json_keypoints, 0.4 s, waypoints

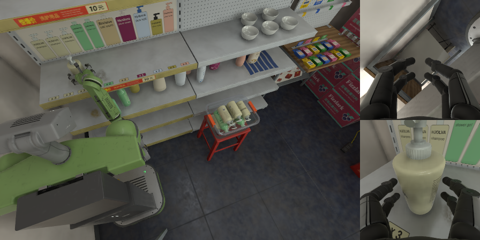R 619 -12 1105, 85 38 -38, 41 -91 0, 94, tips 18 -55 146, 18 55 147, -18 55 146, -18 -55 146. L -66 235 467, -97 14 -19, 4 -71 -71, 20, tips 18 18 146, 18 -18 147, -18 -18 147, -18 18 147. Base. Camera -267 -328 1863, 44 -16 -88, -34 -94 0
{"right": {"points": [517.7, -56.6, 1150.2, 596.1, 40.4, 1104.7, 642.4, -63.4, 1105.1], "thumb": [18.4, -54.7, 146.3], "index": [18.4, 55.0, 146.7], "middle": [-18.4, 55.0, 146.4], "ring": [-18.4, -54.9, 146.4]}, "left": {"points": [50.5, 217.9, 489.8, -65.5, 220.6, 453.2, -66.9, 248.5, 481.1], "thumb": [18.4, 17.7, 146.3], "index": [18.4, -17.9, 146.7], "middle": [-18.4, -17.9, 146.5], "ring": [-18.4, 17.7, 146.5]}, "base": [0.0, 0.0, 0.000]}

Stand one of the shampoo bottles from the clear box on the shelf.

{"right": {"points": [552.5, -101.1, 1149.7, 575.6, 21.9, 1105.0, 665.5, -48.2, 1104.0], "thumb": [18.4, -54.8, 146.3], "index": [18.4, 55.3, 146.6], "middle": [-18.4, 55.3, 146.4], "ring": [-18.4, -55.4, 146.2]}, "left": {"points": [50.4, 217.9, 489.8, -65.5, 220.8, 453.2, -66.9, 248.5, 481.0], "thumb": [18.4, 17.6, 146.3], "index": [18.4, -17.4, 146.2], "middle": [-18.4, -18.3, 146.6], "ring": [-18.4, 17.6, 146.2]}, "base": [0.0, -0.1, 0.000]}
